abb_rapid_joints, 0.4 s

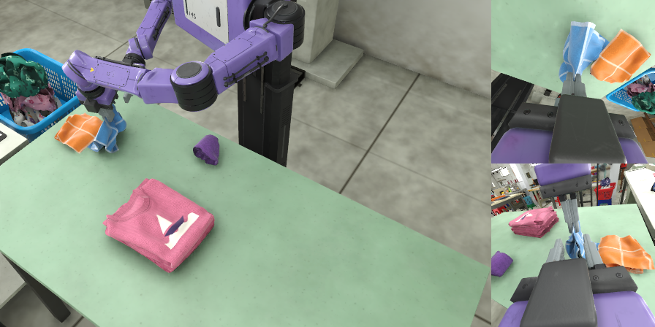R joints 140 139 -13 136 -153 -3 -5, 387 -121 920, 80 59 -14, 59 -81 0, 40. L joints 86 7 81 79 -53 -92 131, 453 -77 912, -17 -11 -98, 55 -84 0, 3. Torso joints 784. Base. Camera 802 919 1835, -43 -48 -76, -74 67 0
T_ROB_R: MoveAbsJ [140.1,139.4,-13.0,135.8,-153.2,-2.8,-5.1], vmax, fine, tool0;
T_ROB_R: g_MoveTo 39.6;
T_ROB_L: MoveAbsJ [85.8,6.9,81.5,78.6,-53.0,-92.3,130.7], vmax, fine, tool0;
T_ROB_L: g_MoveTo 3.1;
Set_torso [783.6];
Set_base [0.0,0.0,0.0];

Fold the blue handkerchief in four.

T_ROB_R: MoveAbsJ [139.6,139.2,-12.3,136.3,-152.7,-4.6,-4.7], vmax, fine, tool0;
T_ROB_R: g_MoveTo 36.6;
T_ROB_L: MoveAbsJ [86.1,6.2,81.5,77.7,-52.5,-92.6,130.6], vmax, fine, tool0;
T_ROB_L: g_MoveTo 1.7;
Set_base [-0.2,0.0,0.0];
